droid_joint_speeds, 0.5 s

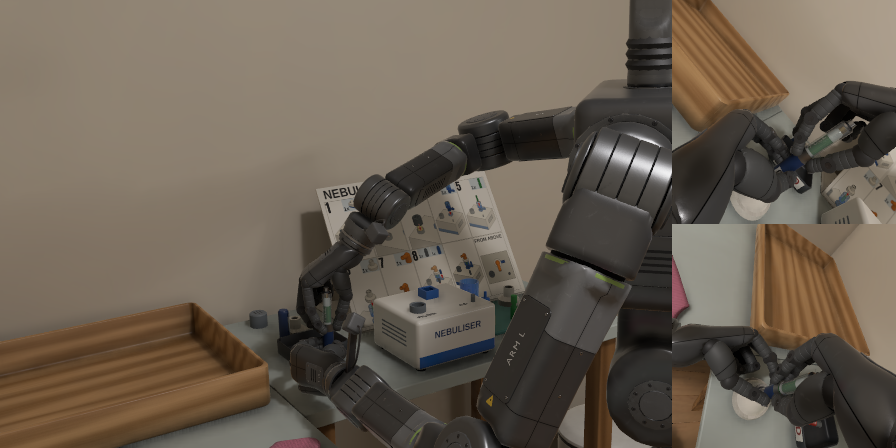R joints 80 36 -97 106 49 -57 58, 480 -65 109, -4 0 -100, 90 42 -3, 10, tips 12 33 124, 24 55 125, 7 61 126, -10 42 56, -22 41 51. L joints 20 20 -51 86 64 2 50, 482 -61 78, 16 -98 -10, -99 -16 0, 12, tips 12 -32 124, 17 -59 125, 5 -59 125, -10 -43 56, -22 -42 51. Torso joints 339. Base. Camera -38 1088 600, 38 -89 -25, -92 -38 -5

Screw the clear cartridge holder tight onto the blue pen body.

[-0.07, -0.26, 0.07, -0.03, -0.21, -0.78, 0.99, 1.00, 0.005, 0.007, -0.003, 0.000, 0.000, 0.000, -0.002, -0.004, -0.003, -0.002, 0.002, -0.002, 0.000, 0.000, 0.000, 0.01, 0.00, -0.02, 0.00, 0.00, 0.01, 0.01, 1.00, 0.000, 0.000, 0.000, 0.000, 0.000, 0.000, 0.000, 0.000, 0.000, 0.000, 0.000, 0.000, 0.000, 0.000, 0.000, 0.001, 0.000, 0.000, 0.000]
